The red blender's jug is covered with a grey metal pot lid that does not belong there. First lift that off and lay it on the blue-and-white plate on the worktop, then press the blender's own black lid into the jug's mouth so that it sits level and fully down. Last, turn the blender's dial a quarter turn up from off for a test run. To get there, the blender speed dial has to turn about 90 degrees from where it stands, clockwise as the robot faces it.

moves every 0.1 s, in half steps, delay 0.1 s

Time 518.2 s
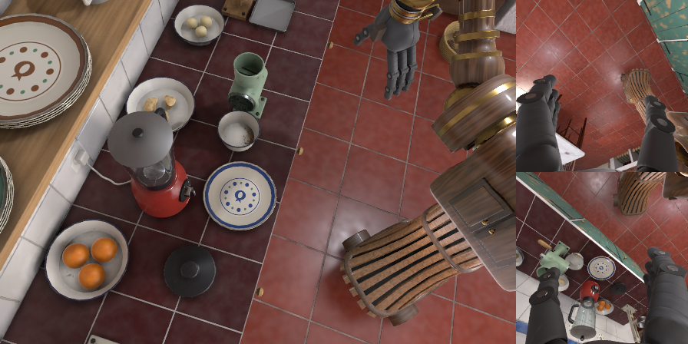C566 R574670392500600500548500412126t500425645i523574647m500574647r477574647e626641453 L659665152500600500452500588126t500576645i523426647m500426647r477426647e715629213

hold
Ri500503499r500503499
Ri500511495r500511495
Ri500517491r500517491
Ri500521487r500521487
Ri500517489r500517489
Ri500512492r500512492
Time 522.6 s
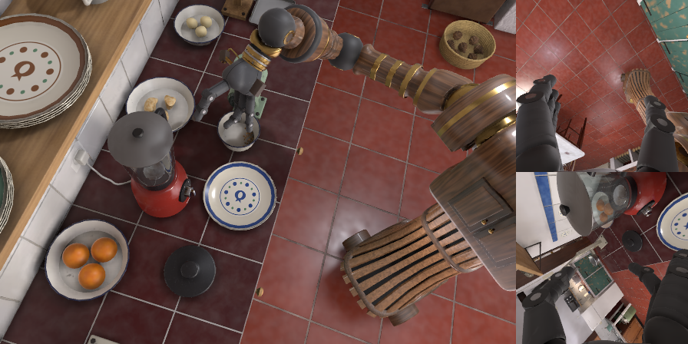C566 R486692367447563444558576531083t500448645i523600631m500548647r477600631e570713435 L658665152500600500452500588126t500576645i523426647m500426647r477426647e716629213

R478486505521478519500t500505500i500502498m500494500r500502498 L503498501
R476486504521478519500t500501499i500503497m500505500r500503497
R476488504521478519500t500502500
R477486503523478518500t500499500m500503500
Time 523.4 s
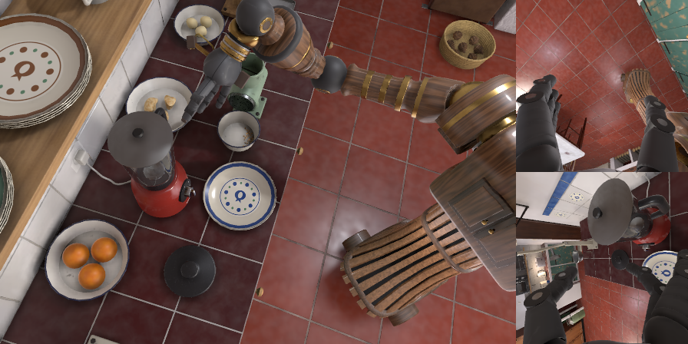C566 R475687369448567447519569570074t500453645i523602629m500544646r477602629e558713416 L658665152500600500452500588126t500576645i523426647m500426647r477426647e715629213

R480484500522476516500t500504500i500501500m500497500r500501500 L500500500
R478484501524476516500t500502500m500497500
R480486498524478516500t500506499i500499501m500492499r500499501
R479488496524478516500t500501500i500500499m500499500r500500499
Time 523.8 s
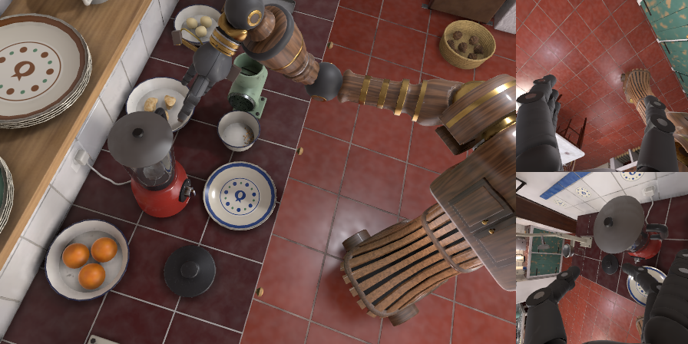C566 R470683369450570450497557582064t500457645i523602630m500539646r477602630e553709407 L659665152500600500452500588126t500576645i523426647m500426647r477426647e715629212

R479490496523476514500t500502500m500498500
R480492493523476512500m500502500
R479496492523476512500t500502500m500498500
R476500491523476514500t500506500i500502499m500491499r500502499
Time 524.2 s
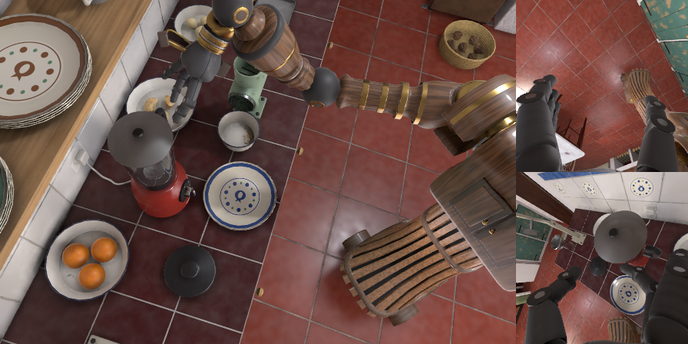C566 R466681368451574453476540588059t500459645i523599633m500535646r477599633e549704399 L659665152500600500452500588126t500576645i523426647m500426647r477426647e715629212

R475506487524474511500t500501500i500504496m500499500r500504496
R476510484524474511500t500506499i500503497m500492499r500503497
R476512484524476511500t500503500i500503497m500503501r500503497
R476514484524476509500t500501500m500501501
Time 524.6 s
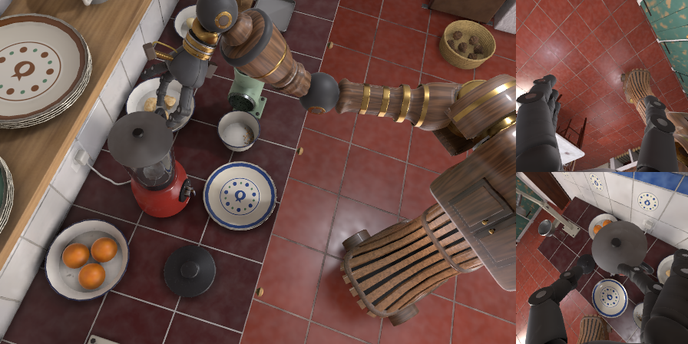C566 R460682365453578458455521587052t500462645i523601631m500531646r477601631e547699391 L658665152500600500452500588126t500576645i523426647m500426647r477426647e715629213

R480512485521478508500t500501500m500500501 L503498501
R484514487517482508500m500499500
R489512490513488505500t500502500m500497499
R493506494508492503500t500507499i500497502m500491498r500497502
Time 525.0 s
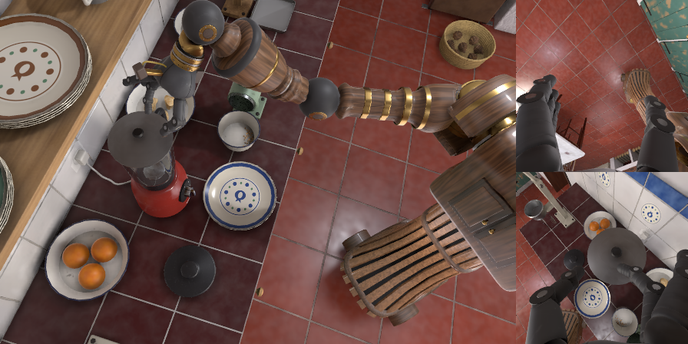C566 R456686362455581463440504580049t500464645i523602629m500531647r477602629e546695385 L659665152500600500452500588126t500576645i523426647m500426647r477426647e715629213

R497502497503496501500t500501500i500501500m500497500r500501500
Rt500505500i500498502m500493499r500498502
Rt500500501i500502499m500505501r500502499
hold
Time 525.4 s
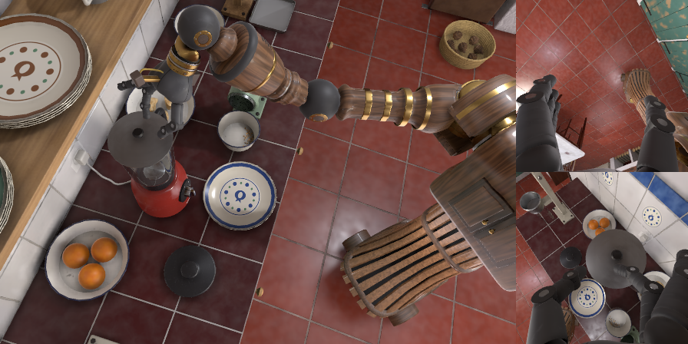C566 R454687361455582464437500578039t500468644i523601630m500525646r477601630e546694384 L659665152500600500452500588126t500576645i523426647m500426647r477426647e715629213

L500500500
R498502501
R492506501t500501500m500499500
R484514503t500503499m500496499
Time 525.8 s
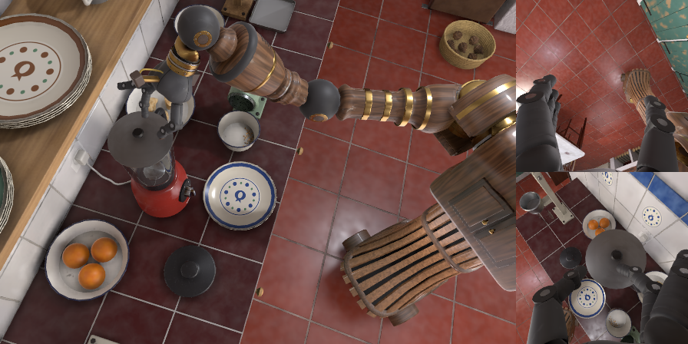C566 R454687361455582464437500578045t500467645i523603629m500530647r477603629e546695384 L659665152500600500452500588126t500576645i523426647m500426647r477426647e715629212

R475520502t500506499i500497503m500491498r500497503
R471528504t500502500i500499500m500497500r500499500
R471532504t500505499i500498501m500494499r500498501
R476532504t500500501i500502498m500503501r500502498
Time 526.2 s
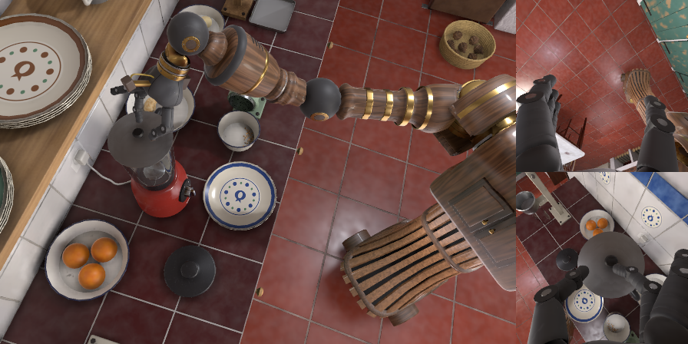C566 R448693362456582464437501578036t500471645i523600631m500524646r477600631e546692383 L659665152500600500452500588126t500576645i523426647m500426647r477426647e715629213

R485528505
R489522505
R491516504
R493510503
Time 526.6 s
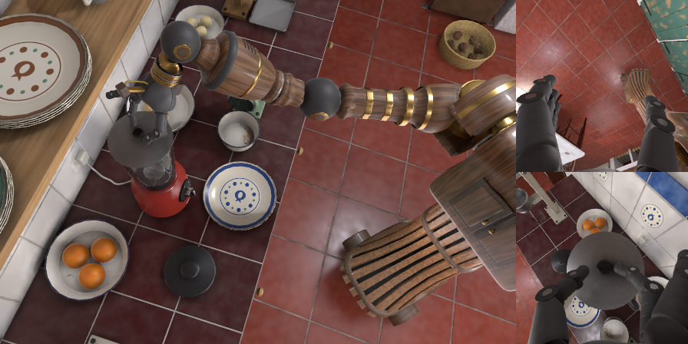C566 R445698362456582464437500578038t500471645i523603629m500526646r477603629e546692383 L659665152500600500452500588126t500576645i523426647m500426647r477426647e715629213

R496506502
R498502501
hold
hold
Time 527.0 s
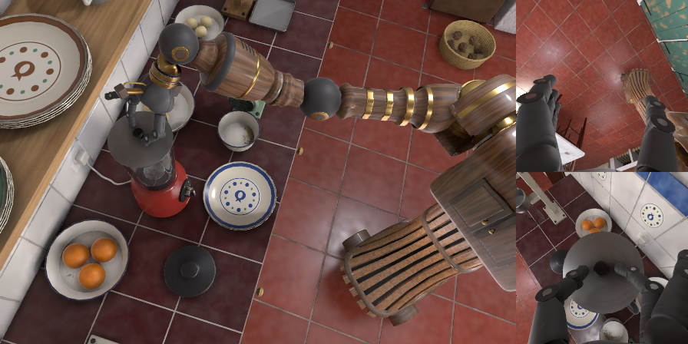C566 R444700363455582464437500578038t500471645i523603629m500527646r477603629e546692383 L659665152500600500452500588126t500576645i523426647m500426647r477426647e715629213

Rt500506499m500496500
hold
Rm500496500
Rt500505500m500496500
Rt500504500m500496500
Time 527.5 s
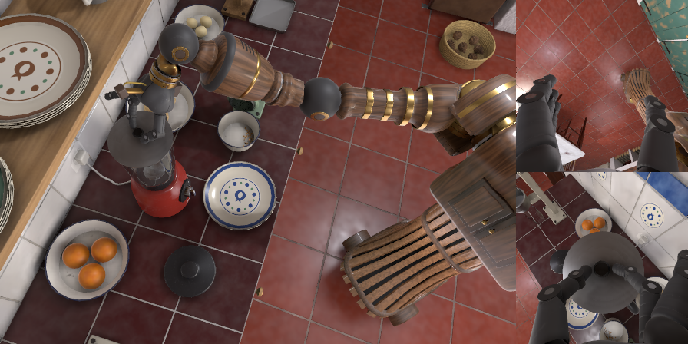C566 R444700363455582464437500578030t500476645i523603629m500523646r477603629e546692383 L659665152500600500452500588126t500576645i523426647m500426647r477426647e715629212

Rt500504500m500496500
Rt500505500m500496500
Rt500501500m500499500
Rt500508497i500497503m500487495r500497503
Rt500515494i500494505m500476490r500494505
Rt500520491i500494505m500469485r500494505
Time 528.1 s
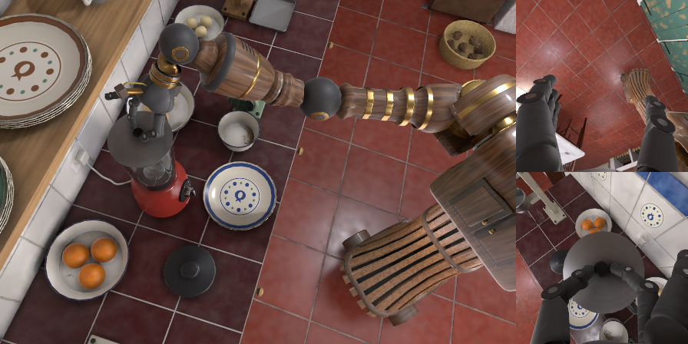C566 R444700363455582464437500578021t500480645i523602630m500519646r477602630e546692383 L659665152500600500452500588126t500576645i523426647m500426647r477426647e715629212

R500496500i500494505m500471486r500494505
R501490497t500520492i500494505m500471486r500494505
R506478499i500494505r500494505
R515470509i500493505r500493505
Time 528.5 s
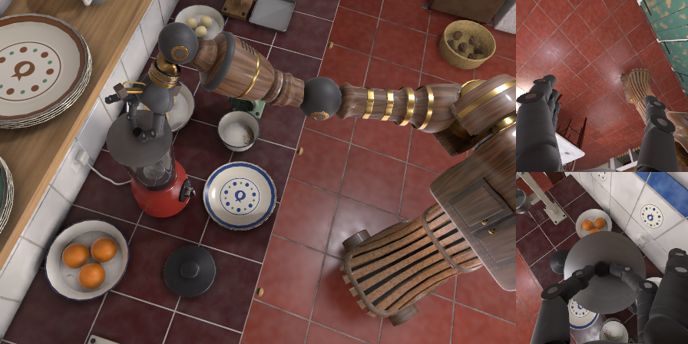C566 R444699362456582464437500578019t500481644i523595636m500518646r477595636e546691383 L659665152500600500452500588126t500576645i523426647m500426647r477426647e715629213

R532468539500502500500
R550472566500504500500
R562482578i500497501r500497501
R571488578500502500500
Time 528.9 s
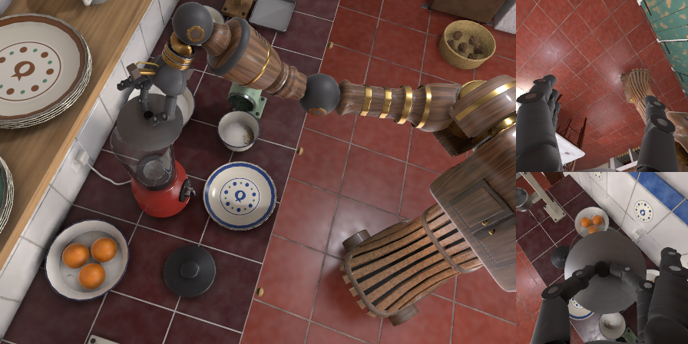C566 R452693372454582465439500579019t500481644i523589640m500518646r477589640e546695389 L659666151500600500452500588126t500576645i523426647m500426647r477426647e715629212

R578492571i500496502r500496502
R587492560499498498500i500494503r500494503
R592492545499494498500i500493504r500493504
R593494529499492498500
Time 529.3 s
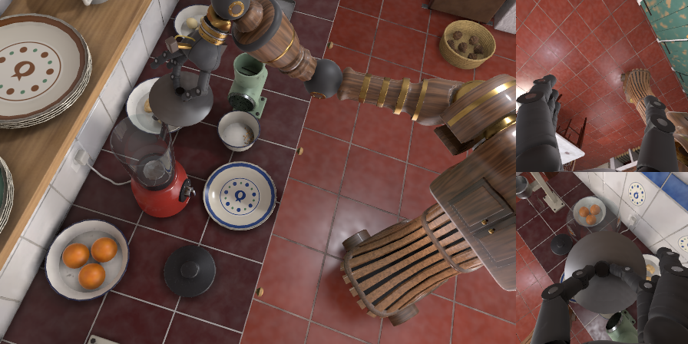C566 R469691386454582465439499579019t500481644i523583643m500518646r477583643e552706408 L658665152500600500452500588126t500576645i523426647m500426647r477426647e715629213

R587510510499488498500
R575532492499486498500
R553560473499486498500
R534580462499486498500
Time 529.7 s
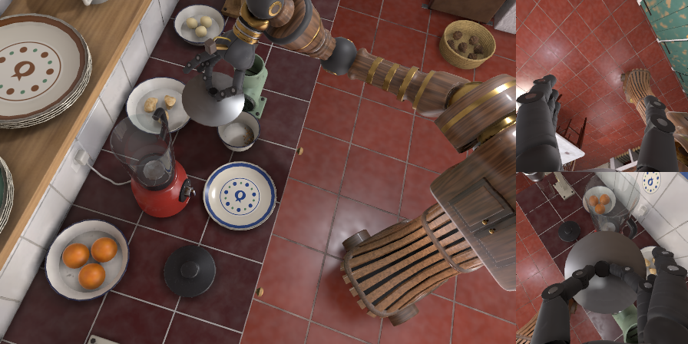C566 R487696387457582462433499574019t500481644i523579645m500518646r477579645e565710430 L659665152500600500452500588126t500576645i523426647m500426647r477426647e715629212

R522590456499486498500
R518592455499486498500
R513594460497488499500
R510596467497490499500
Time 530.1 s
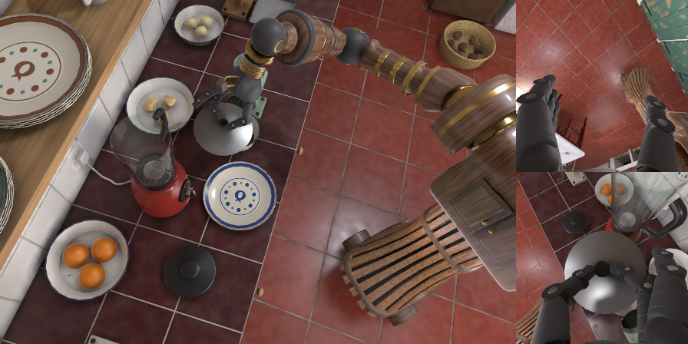C566 R491716377461582458426500567019t500481644i523579645m500518646r477579645e575712441 L659665152500600500452500588126t500576645i523426647m500426647r477426647e715629213

R509600475
R505600481500498500500
R506600484
R508600483500504500500
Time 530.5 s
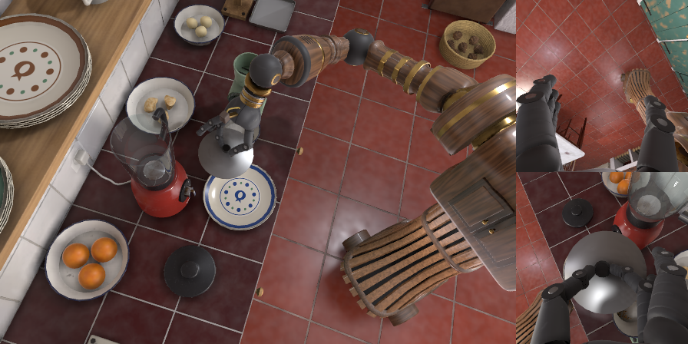C566 R493738372463582456423500564019t500481644i523579645m500518646r477579645e580716444 L659665152500600500452500588126t500576645i523426647m500426647r477426647e715629212

R511600480500508500500
R516598476500512500500
R523596473500514500500
R529590470500516500500
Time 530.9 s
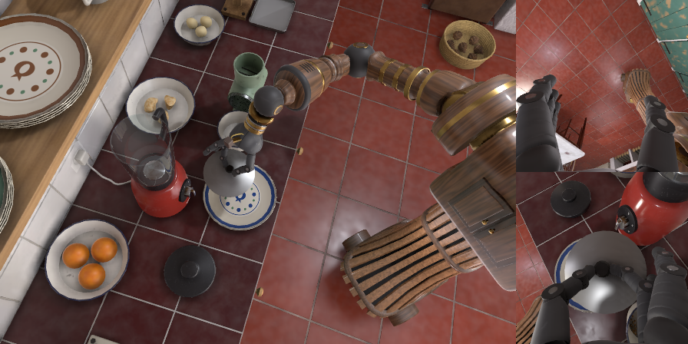C566 R496761367460582459428500569019t500481644i523579645m500518646r477579645e585728442 L659665152500600500452500588126t500576645i523426647m500426647r477426647e715629212

R529580472500516500500
R527566477500514500500
R521546484500510500500
R513526490
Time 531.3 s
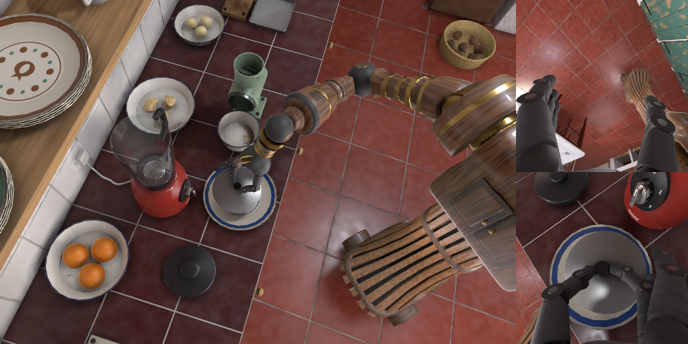C566 R501777361456582463436501577019t500481644i523579645m500518646r477579645e592742437 L659665152500600500452500588126t500576645i523426647m500426647r477426647e715629213

R507510495500502500500
hold
hold
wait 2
R501504502
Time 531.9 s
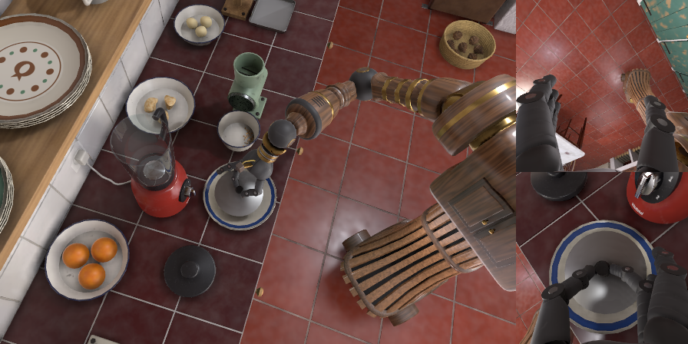C566 R503780360455582464437500578019t500481644i523579645m500518646r477579645e594746435 L659665152500600500452500588126t500576645i523426647m500426647r477426647e715629213

R503510501
R504518500
R505524502
R503526503
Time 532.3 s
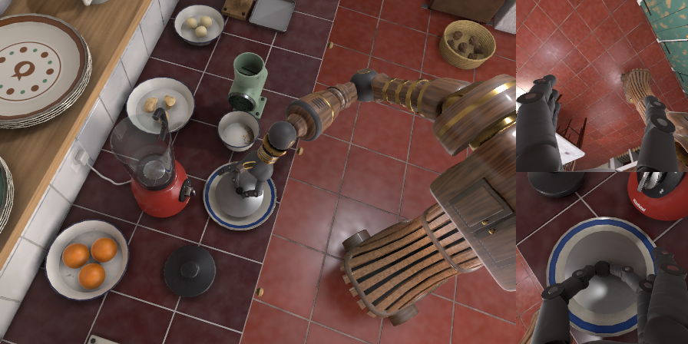C566 R503783361455582464437500578019t500481644i523579645m500518646r477579645e595747435 L659665152500600500452500588126t500576645i523426647m500426647r477426647e715629213

R503522503
R503514501
R502508499t500515494m500477491
Rt500505498m500492497
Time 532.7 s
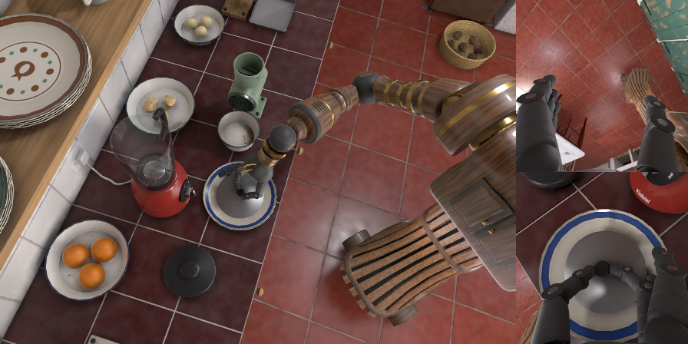C566 R504787361455582464437500578019t500481644i523579645m500518646r477579645e597749434 L659665152500600500452500588126t500576645i523426647m500426647r477426647e715629212

Rt500499500m500501500
Rt500498500m500502500
Rt500496500m500502500
Rt500495500m500503499
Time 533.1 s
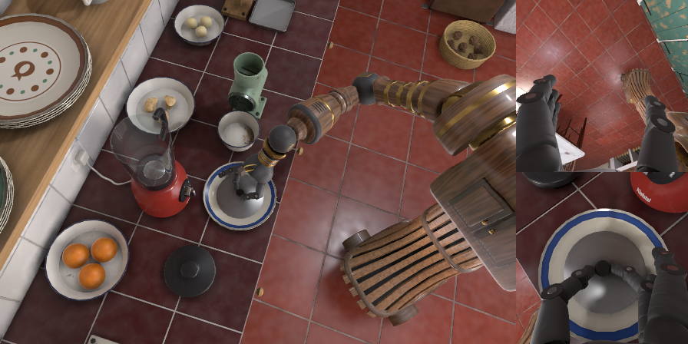C566 R504787361455582464437500578024t500480644i523579645m500521646r477579645e597749434 L659665152500600500452500588126t500576645i523426647m500426647r477426647e715629212

Rt500492500i500511494m500507500r500511494
Ri500514492r500514492
Ri500514492r500514492
Rt500497500i500511492r500511492
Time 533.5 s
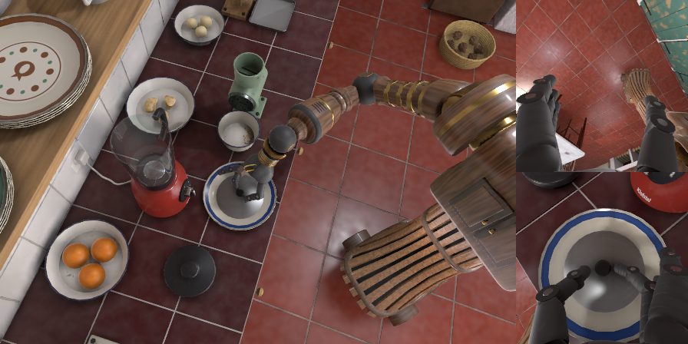C566 R504787361455582464437500578037t500473644i523590639m500527646r477590639e597749434 L659665152500600500452500588126t500576645i523426647m500426647r477426647e715629212

Ri500510492r500510492
Ri500508493r500508493
hold
hold
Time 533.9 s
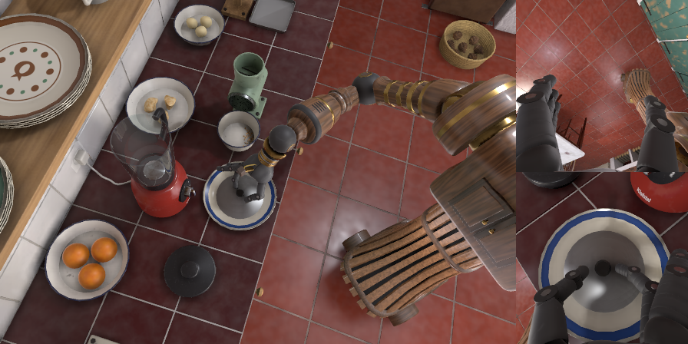C566 R504787361455582464437500578040t500471644i523599632m500528646r477599632e597749434 L659665152500600500452500588126t500576645i523426647m500426647r477426647e715629213

R499494503t500496500i500504496m500503500r500504496
R499486503t500495500m500505500
R499472498t500495500
R498458490500498500500t500496500m500504500r500503498
R490450463497494499500t500496500m500504500
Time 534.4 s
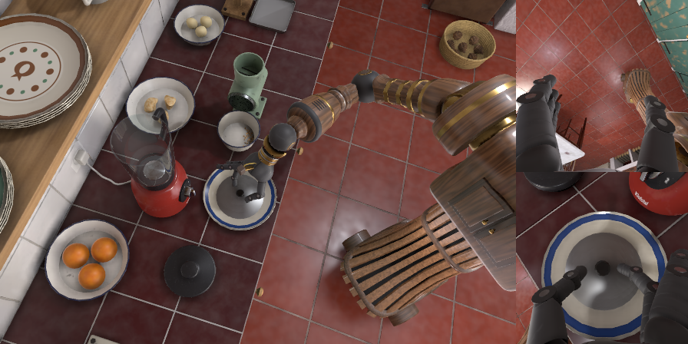C566 R504784361455582464437500578047t500467644i523600632m500532646r477600632e596748435 L659665152500600500452500588126t500576645i523426647m500426647r477426647e715629212

R483450435495490498500t500495500m500504500r500503497
R475456417492486497500m500504500
R470466411494486496500t500496500m500504500r500501499
R467476409495486498500t500496500m500504500
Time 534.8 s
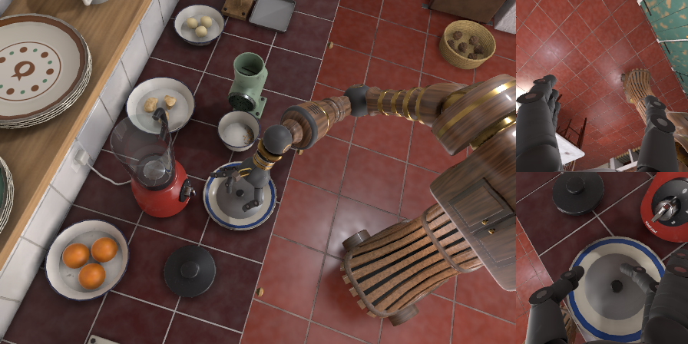C566 R501775351458581459433503574054t500464644i523600632m500535646r477602629e589754421 L659665152500600500452500588126t500576645i523426647m500426647r477426647e715629212

R463484409496484500500t500496500m500504500
R456494412497484499500t500495500m500504500
R446500416499486498500
R438508422503488501500
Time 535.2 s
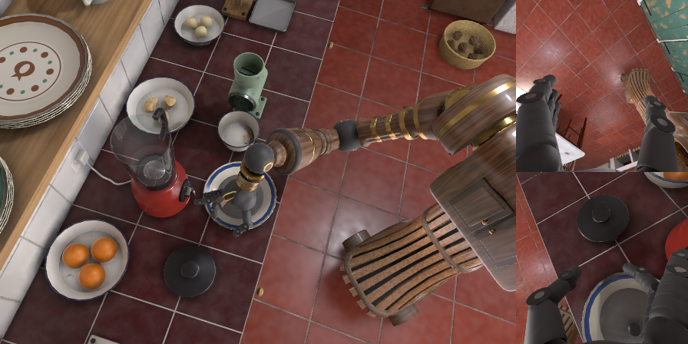C566 R491770328466580451424508564064t500459644i523600632m500540646r477603629e580759394 L659665152500600500452500588126t500576645i523426647m500426647r477426647e716629213

R434512428505488502500
R435514436506490504500
R440516443507490506500
R450514454507492506500
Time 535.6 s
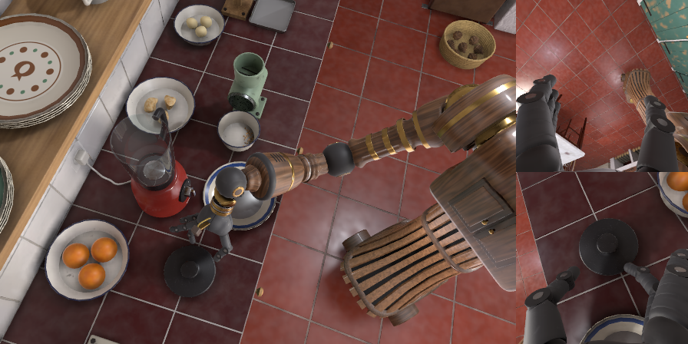C566 R477773312471582450418506557067t500457644i523600632m500541646r477603629e570751372 L659665152500600500452500588126t500576645i523426647m500426647r477426647e716629213

R461510465507494506500
R476508480
R490504491501500502500
R497500497501500502500
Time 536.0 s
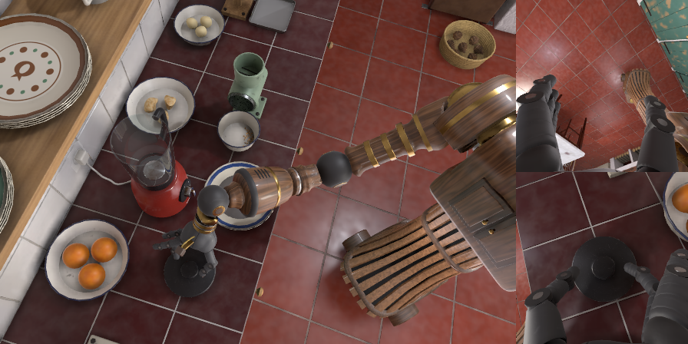C566 R469776303472583452415501552067t500457644i523600632m500541646r477603629e564742361 L659665152500600500452500588126t500576645i523426647m500426647r477426647e715629212

hold
hold
hold
R498506501t500500501
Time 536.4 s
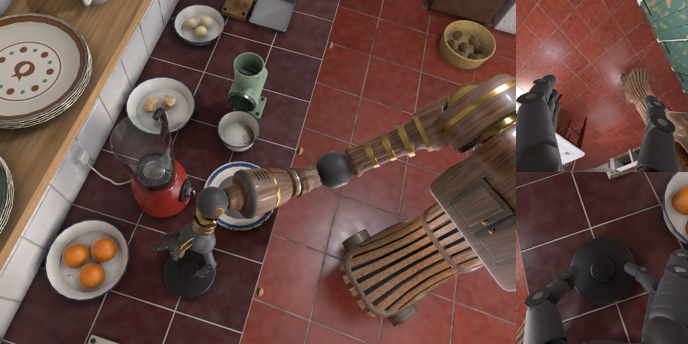C566 R468776302471583452414500552067t500457644i523600632m500541646r477603629e564741361 L659665152500600500452500588126t500576645i523426647m500426647r477426647e715629212

R498512501t500501500i500503497m500499500
R500520500t500505500i500502498m500493500r500498502
R499528498t500503500i500503497m500498500r500500501
R499532498t500504500i500503497m500494500r500499501
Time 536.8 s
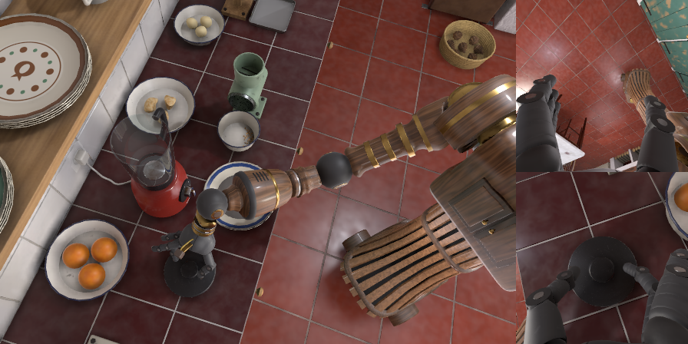C566 R468779302471583452415500552063t500458645i523599632m500539646r477602629e564742360 L659665152500600500452500588126t500576645i523426647m500426647r477426647e715629212

R499532498t500501500i500503498m500501500r500500499
R500526500
R500518500t500499500i500504496r500503497
R501512502i500502498r500502498
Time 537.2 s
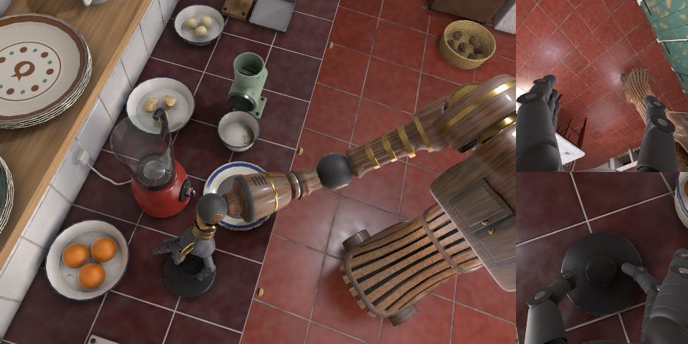C566 R468786302471583452415500552060t500460645i523601631m500538646r477599632e565742360 L659665152500600500452500588126t500576645i523426647m500426647r477426647e715629212

R501506502
R500502500
hold
Rr500503498
Rt500504500m500496500r500505496
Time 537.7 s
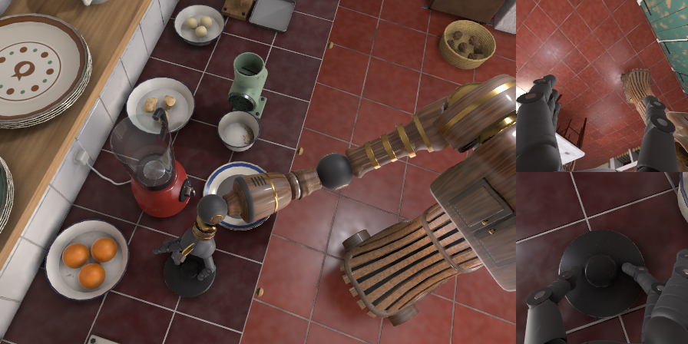C566 R468787302471583452415500552062t500459645i523602629m500538646r477598633e565742360 L659665152500600500452500588126t500576645i523426647m500426647r477426647e715629212

Rt500505500m500495500
hold
Rt500505500m500495500
Rt500505500m500495500
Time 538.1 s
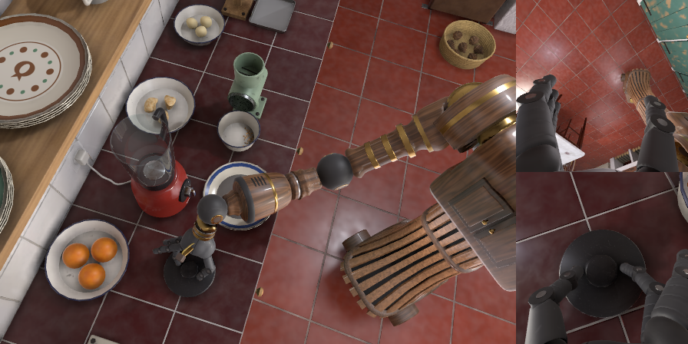C566 R468787302471583452415500552054t500463645i523602629m500535646r477601630e565742360 L659665152500600500452500588126t500576645i523426647m500426647r477426647e715629212

Rt500505500m500495500
Rt500501500m500499500
Rt500510498i500498502m500484496r500499500
Rt500519495i500494505m500470490r500497503
Rt500527491m500460483r500494505
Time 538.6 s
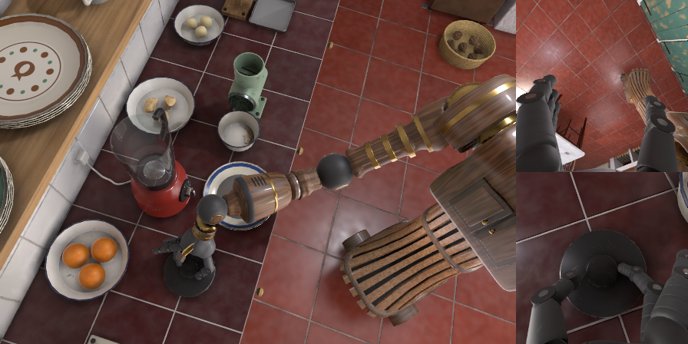C566 R468787302471583452415500552047t500466645i523602630m500531646r477600632e565742360 L659665152500600500452500588126t500576645i523426647m500426647r477426647e715629212

R501498502i500494505m500462484r500494505
R501494502t500528491i500494505m500461484r500493505
R502486499i500493505r500494504
R500466500i500493505r500496503
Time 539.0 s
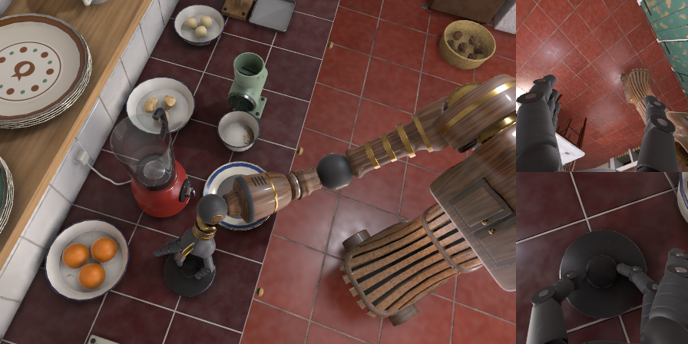C566 R468787302471583452415500552045t500467644i523595636m500530646r477592638e565742360 L659665152500600500452500588126t500576645i523426647m500426647r477426647e715629212

R496446500r500495503
R486420502i500495503r500495503
R477402503500498500500r500497502
R473394503r500497502
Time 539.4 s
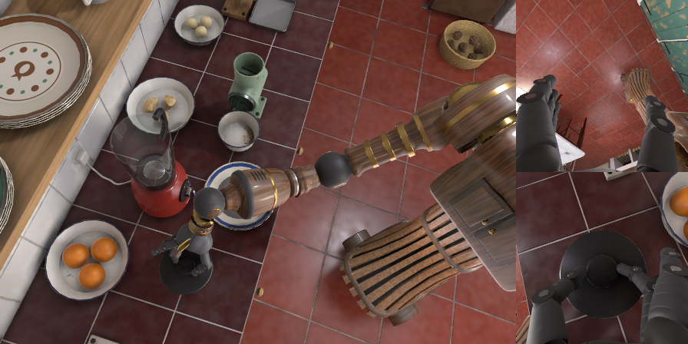C566 R466773302471583452415500552045t500467644i523587641m500530646r477586641e563739360 L659665152500600500452500588126t500576645i523426647m500426647r477426647e715629212

R476394504500498500500i500497502
R478394505500496500500i500497502r500499500
R481392506500496500500
R483392507500496500500i500499500
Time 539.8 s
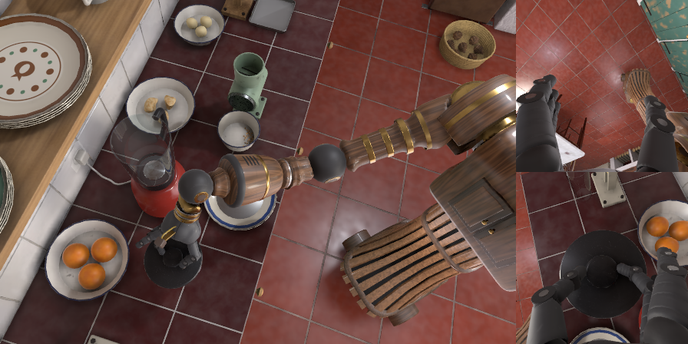C566 R461752303472583452413500550045t500467644i523585643m500530646r477584643e556726358 L659665152500600500452500588126t500576645i523426647m500426647r477426647e715629212

R487392510500494500500i500501499r500497501
R494392511500492500500i500500499r500496502
R499392513500492500500i500498501r500495502
R502392519500492500500i500496502r500495502
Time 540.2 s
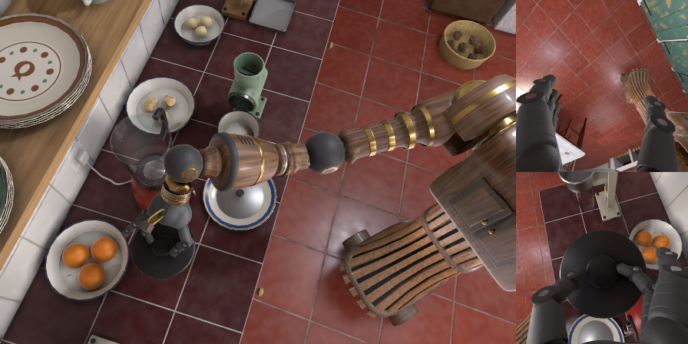C566 R458726305474583450411500545045t500467644i523583643m500530646r477582643e550709357 L659665152500600500452500588126t500576645i523426647m500426647r477426647e715629212

R504394524500492500500
R506398534500492500500
R506402545500492500500
R504410559
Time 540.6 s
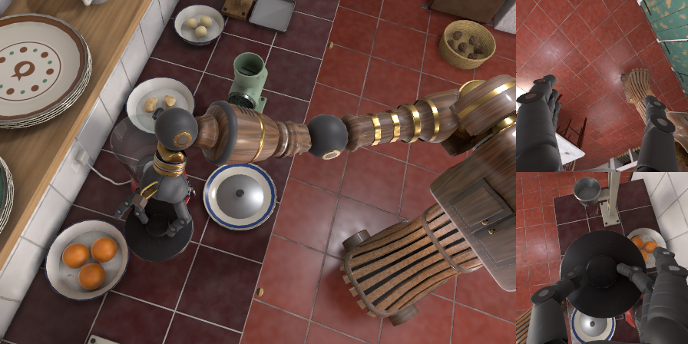C566 R459703312477583449408500540045t500467644i523580644m500530646r477578645e548692359 L659665152500600500452500588126t500576645i523426647m500426647r477426647e715629212

R499422572
R493440586500504500500
R489458596500508500500
R481480602500514500500
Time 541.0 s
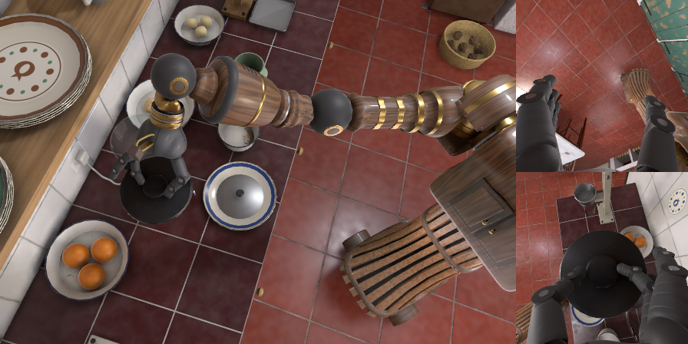C566 R458688326478583449408500540045t500467644i523580644m500530646r477578645e547679366 L659665152500600500452500588126t500576645i523426647m500426647r477426647e715629212

R472496601500522500500
R465512591500530500500
R462522579502536499500
R465530565502538499500
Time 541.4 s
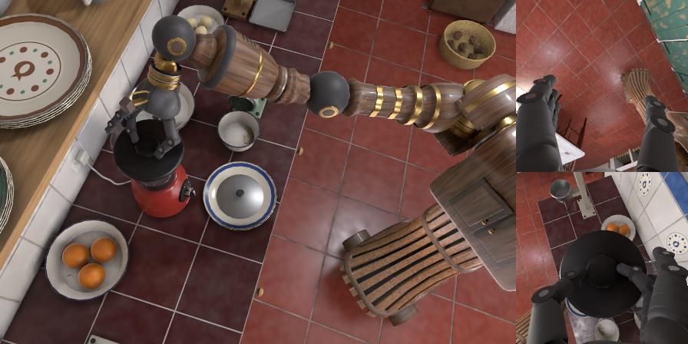C566 R451688350468583454418500557045t500467644i523580644m500530646r477578645e546678376 L658665152500600500452500588126t500576645i523426647m500426647r477426647e715629212

R469530555500536500500
R477524543501528502500
R484518533501520502500
R491512519500512500500
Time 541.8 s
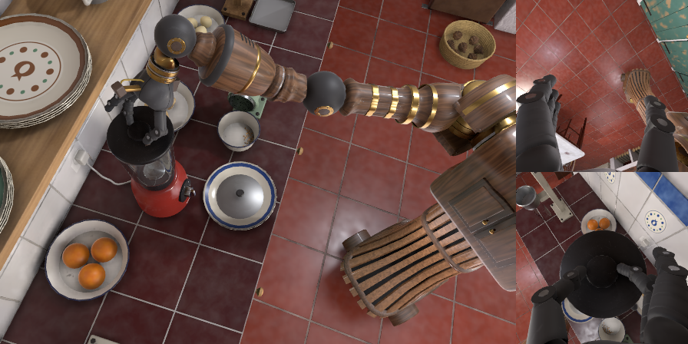C566 R445694361458583463434500575045t500467644i523580644m500530646r477578645e546683380 L659665152500600500452500588126t500576645i523426647m500426647r477426647e715629213

R495506509500506500500
hold
R502496499500502500500
R502496499
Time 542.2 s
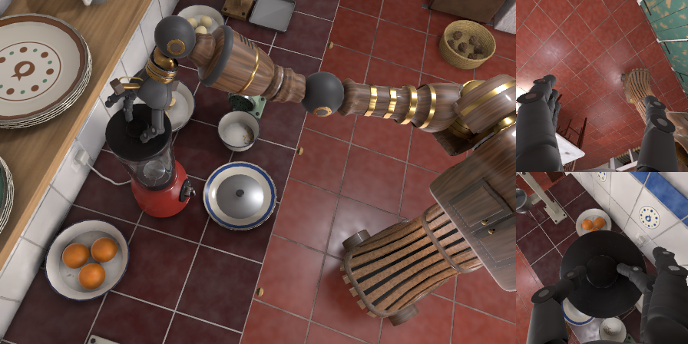C566 R443696363457583465437500578045t500467644i523580644m500530646r477578645e546685382 L658665152500600500452500588126t500576645i523426647m500426647r477426647e715629213

R501498497
hold
R499500498
R499502498
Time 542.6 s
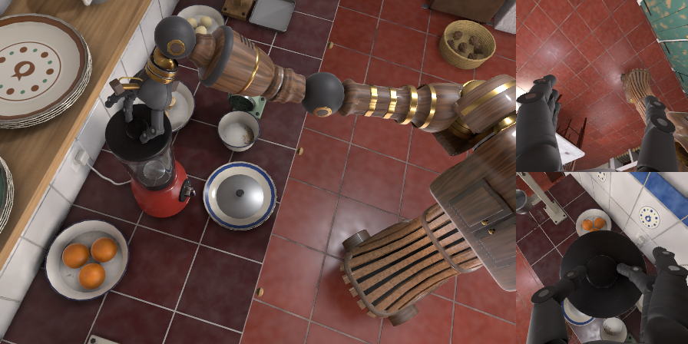C566 R443695362457583465438500578045t500467644i523580644m500530646r477578645e546685381 L658665152500600500452500588126t500576645i523426647m500426647r477426647e715629212

R503506501
R503508501
R500512500 L503498501
R498518494
